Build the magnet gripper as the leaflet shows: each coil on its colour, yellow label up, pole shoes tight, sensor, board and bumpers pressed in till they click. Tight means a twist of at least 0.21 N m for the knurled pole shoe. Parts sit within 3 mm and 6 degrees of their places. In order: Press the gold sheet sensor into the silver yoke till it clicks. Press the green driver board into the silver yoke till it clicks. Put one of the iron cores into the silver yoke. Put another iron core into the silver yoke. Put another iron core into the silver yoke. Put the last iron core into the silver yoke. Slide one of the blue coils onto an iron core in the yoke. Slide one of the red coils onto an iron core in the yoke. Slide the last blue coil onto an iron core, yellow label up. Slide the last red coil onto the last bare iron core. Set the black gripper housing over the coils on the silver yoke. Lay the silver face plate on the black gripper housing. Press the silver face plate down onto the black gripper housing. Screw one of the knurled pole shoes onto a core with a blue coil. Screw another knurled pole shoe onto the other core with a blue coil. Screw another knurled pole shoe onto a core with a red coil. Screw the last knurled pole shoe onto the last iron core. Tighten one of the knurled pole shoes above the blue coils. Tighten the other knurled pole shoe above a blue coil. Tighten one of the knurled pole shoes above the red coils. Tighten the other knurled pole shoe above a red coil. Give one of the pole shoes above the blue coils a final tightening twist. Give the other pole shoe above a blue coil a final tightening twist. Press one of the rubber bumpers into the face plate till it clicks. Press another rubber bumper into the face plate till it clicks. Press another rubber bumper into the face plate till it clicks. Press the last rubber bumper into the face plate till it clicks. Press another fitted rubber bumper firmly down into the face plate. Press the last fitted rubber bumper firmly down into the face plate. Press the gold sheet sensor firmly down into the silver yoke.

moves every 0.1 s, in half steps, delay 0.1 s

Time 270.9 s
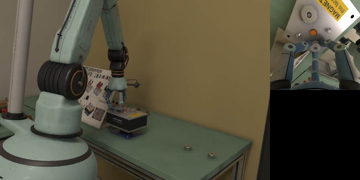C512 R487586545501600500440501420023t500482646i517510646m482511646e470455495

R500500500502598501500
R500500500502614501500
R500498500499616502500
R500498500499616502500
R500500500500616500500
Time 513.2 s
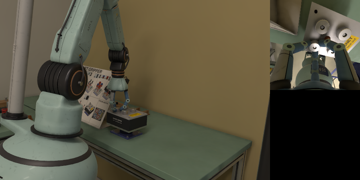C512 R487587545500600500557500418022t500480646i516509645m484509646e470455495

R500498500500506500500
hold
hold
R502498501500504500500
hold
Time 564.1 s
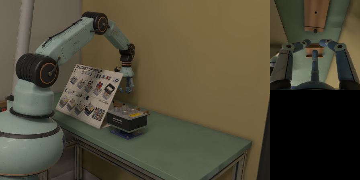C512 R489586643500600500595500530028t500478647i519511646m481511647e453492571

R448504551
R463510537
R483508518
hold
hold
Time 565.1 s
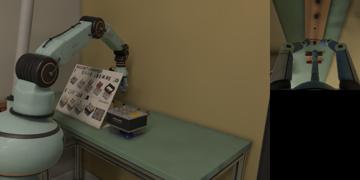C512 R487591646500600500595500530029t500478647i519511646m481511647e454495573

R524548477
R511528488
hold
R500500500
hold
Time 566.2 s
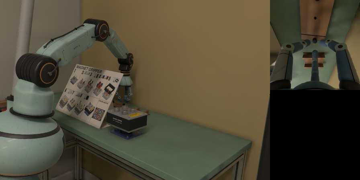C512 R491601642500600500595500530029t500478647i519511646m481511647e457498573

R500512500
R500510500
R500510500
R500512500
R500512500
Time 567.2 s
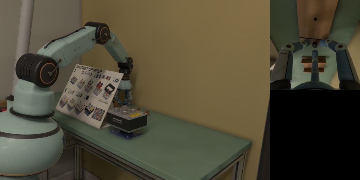C512 R491608642500600500595500530029t500478647i519511646m481511647e458502574

R500504500
R500504500
R500506500
R500506500
R500506500
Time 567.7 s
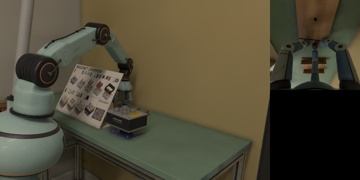C512 R491609642500600500595500530029t500478647i519511646m481511647e458502575

R500500500
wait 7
R500502500
R500504500
hold
R500506500
R500506500498498499500
R500500500500500500500
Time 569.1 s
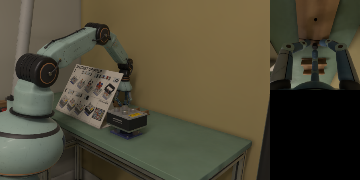C512 R491609642500600500595500530028t500478646i519511646m481511647e458503575

hold
R500500500500500500500t500499500
hold
hold
hold
R500496500
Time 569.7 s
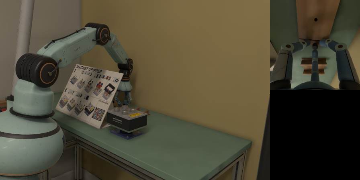C512 R491609642500600500595500531029t500477646i519511646m481511647e458503575

R499494502
R499494502
R499496502
hold
hold
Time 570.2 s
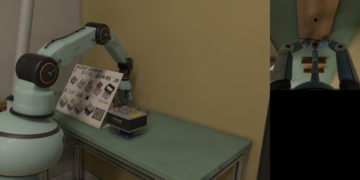C512 R491608642500600500595500531029t500477646i519511646m481511647e458502575

hold
Rt500505500i496498500m504497500
R500498500
Ri496498500m504497500
Rt500505500i496497500m505497500
Rt500505500i496497500m505498500
Ri496497500m505497500
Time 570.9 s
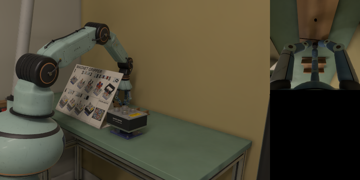C512 R491607642500600500595500531017t500484646i515509647m486508647e458502575

Rt500505500i496498500m505497500
Rt500501500i498499500m501499500
Rt500506497i492496496m508495495
Rt500511493i485491490m516491489
Rt500516491i480488486m521488485
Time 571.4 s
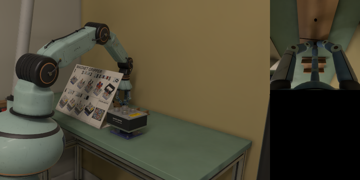C512 R491607642500600500595500531010t500487647i512507647m489506647e458502575

Ri481489487m520489487
Rm519489487
hold
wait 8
R504482493
R512464484
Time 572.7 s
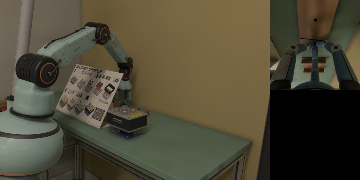C512 R491607642500600500595500531008t500488646i511506646m490506646e458502575

R525460464
R538468441498500499500
R550472425
R556474417
R558476413
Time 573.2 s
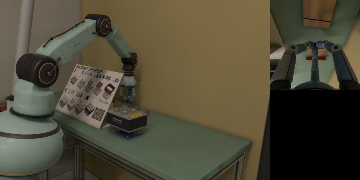C512 R501598628500600500595500531008t500488646i511506646m490506646e462489563

R557476408
R552478408
R547478405
R539478403
R533476401
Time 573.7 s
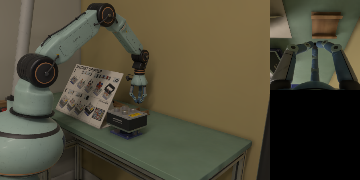C512 R515592603500600500595500531008t500488646i511506646m490506646e466478549

R526476397
R519478398
R511478396
R503478396
R499478396
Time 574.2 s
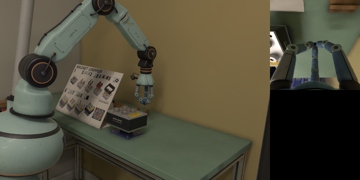C512 R520585574500600500595500531008t500488646i511506646m490506646e465467533

R496478397
R494482398
R493488402
R495498419
R498508442
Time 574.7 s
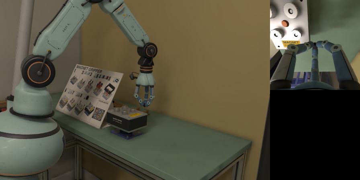C512 R519581547500600501595500531008t500488646i511506646m490506646e459459520

R500508468
hold
hold
R500500500498500499500
R500500500
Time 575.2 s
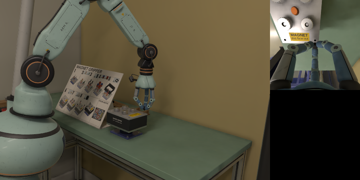C512 R518582541500600500595500531008t500488646i511506646m490506646e460459519

hold
hold
R499504502
R498508503
R499508502502500501500
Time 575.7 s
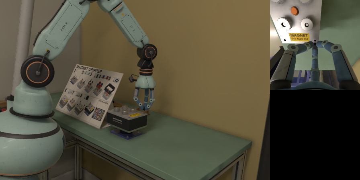C512 R518583541500600500595500531008t500488646i511506646m490506646e460459520

R500508500
R500510500
R500510500
R500510500
R500510500
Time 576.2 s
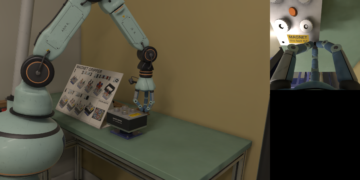C512 R518585541500600500595500531008t500488646i511506646m490506646e461460520

R500510500
R500510500
R500510500
R500510500
Ri482491489
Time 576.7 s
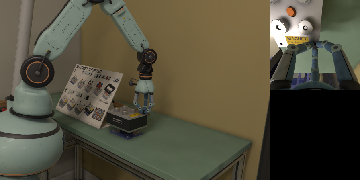C512 R518587542500600500595500531008t500488646i511506646m490506646e463461520

hold
hold
R502500501
hold
hold
hold
R500500500
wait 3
Rt500511495i487493493m513492492
R500504500t500503498i496498498m504498498
R500506500t500499500i501501500m499501500
Rt500496500i503502500m497502500
Rt500494500i504503500m495503500
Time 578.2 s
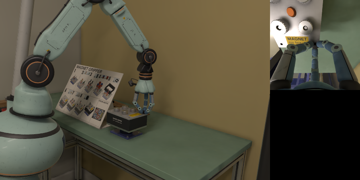C512 R518587542500600500595500531012t500486646i513507646m488507646e462461520

Rt500490500i508505500m491505500
Rt500489501i509506501m493504500
R500504500t500489502i509506501
Rt500491502i504503501m499501500
Rt500492503i500500501m500500501
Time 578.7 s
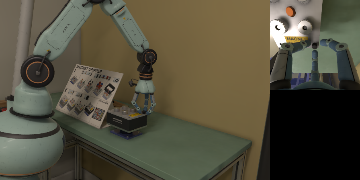C512 R518587542500600500595500531031t500478645i522513646m480511646e463461521

R497496501i498499500
R499478506t500494503
R502462522t500499502i498499500
R504470558t500504500
R507488589t500506499
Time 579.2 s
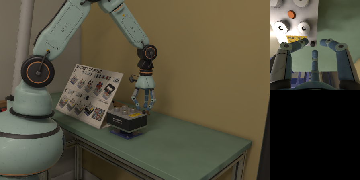C512 R519581548500600500595500531032t500473648i520512647m480511647e460460522

R507504605
R509508611
R508510608
R506512607
R502514609
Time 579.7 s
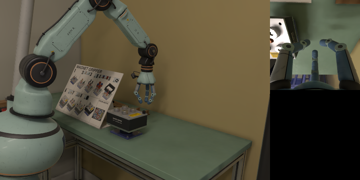C512 R521583574500600499595500531029t500477647i519511647m480511647e464466533

R498514609
R490514607
R483512607
R473512604
R464514604502500501500
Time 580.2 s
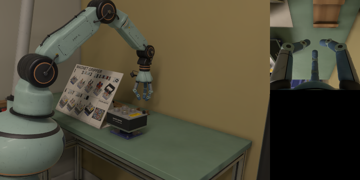C512 R518587604500600499595500531029t500477647i519511647m480511647e467478548

R457514597
R449514595
R440512590
R433512586
R430512580
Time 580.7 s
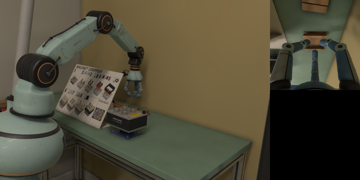C512 R504590630500600499595501531029t500477647i519511647m480511647e463489563

R426514578
R424514577
R423514576
R426516571
R430520566
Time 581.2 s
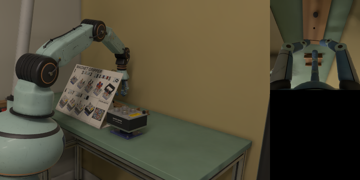C512 R482594653500600499595500531029t500477647i519511647m480511647e451501578

R444524554
R462526538
R479516520
hold
hold
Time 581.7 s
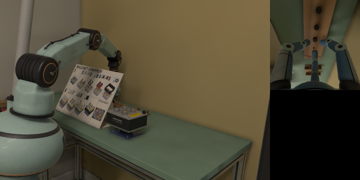C512 R472599661500600499595500531029t500477647i519511647m480511647e447509583

hold
R503512499
R505524498
R503536499
R500540500
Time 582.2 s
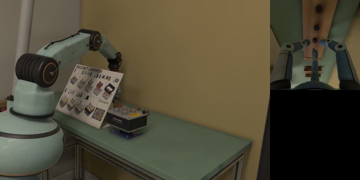C512 R473604661500600500595500531029t500477647i519511647m480511647e447512584

R500534500
R502522501
R502510501
hold
hold
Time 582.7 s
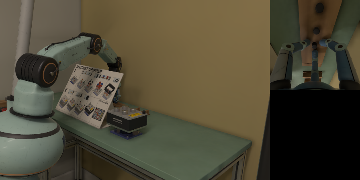C512 R473609661500600500595500531029t500477647i519511647m481511647e447515585

hold
R498502499502500501500t500506500i496497500m505497500
hold
R497502501t500506500i495497500
Rt500506500i495497500m505497500
Rt500506500i495497500m505497500
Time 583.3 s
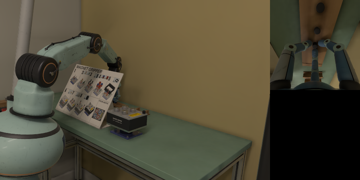C512 R473609661500600500595500531018t500484647i515509647m485509647e447514584

Rt500506500i495497500m505497500
Rt500506500i495497500m505497500
R500502500t500504498i494497497m506497497
Rt500510494i487493492m513492492
Rt500515490i480489486m520488486
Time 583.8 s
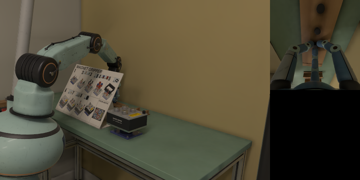C512 R473609661500600500595500531011t500488648i512507648m488507648e447514584

Rt500516490i480488485m520488485
Ri480489486m520489486
Ri481489487
hold
Rt500515492
R500496500
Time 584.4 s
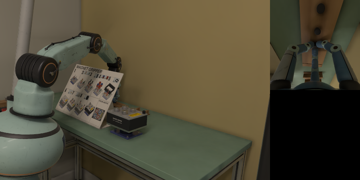C512 R473609661500600500595500531008t500489646i511506646m489507646e447514584

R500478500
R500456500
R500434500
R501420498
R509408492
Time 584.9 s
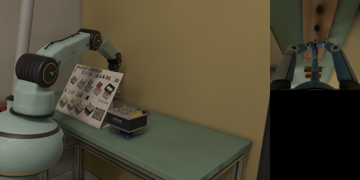C512 R473598661500600501595500531008t500489646i511506646m489507646e447506582

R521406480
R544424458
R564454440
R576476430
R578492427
